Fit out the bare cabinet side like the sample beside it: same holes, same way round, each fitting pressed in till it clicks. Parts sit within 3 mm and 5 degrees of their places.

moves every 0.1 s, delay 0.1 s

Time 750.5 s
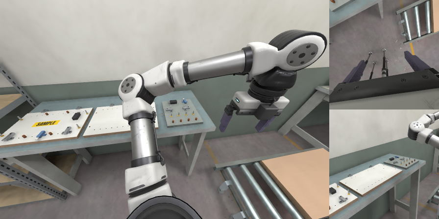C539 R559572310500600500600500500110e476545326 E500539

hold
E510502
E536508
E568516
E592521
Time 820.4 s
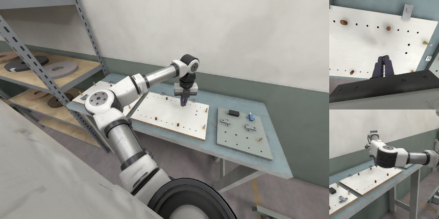C546 R522610366501600500600499500006e449564313 E528546

R450500529
R450500529
R450500530
R450500530
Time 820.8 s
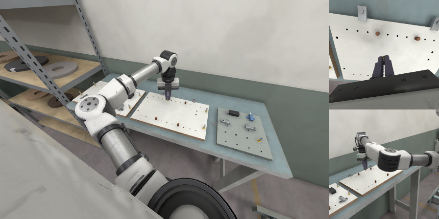C546 R500610379500600499600500500006e444565309 E528546

R452500528
R454500527
R460502524
R468506520
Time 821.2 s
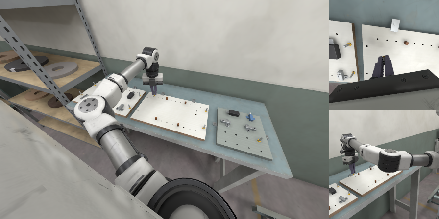C546 R480610391501600499600499500006e444566309 E528546

R477511514
R486515509
R494515505501500500500
R498513502
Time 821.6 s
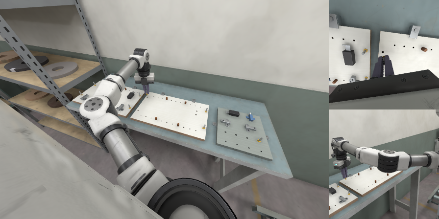C546 R469614397500600499600500500006e445568311 E528546

R499509500
R500506500
hold
hold
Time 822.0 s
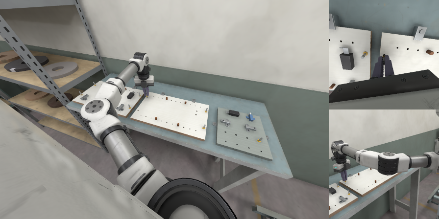C546 R468619398500600500600500500006e445570311 E528546

hold
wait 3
R500502500
R500504500
R500506500
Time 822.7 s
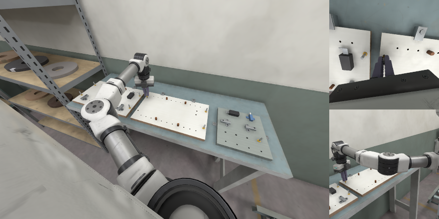C546 R468619398500600500600500500006e445570311 E528546

R500506500
R500505500
R500504500
R500503500
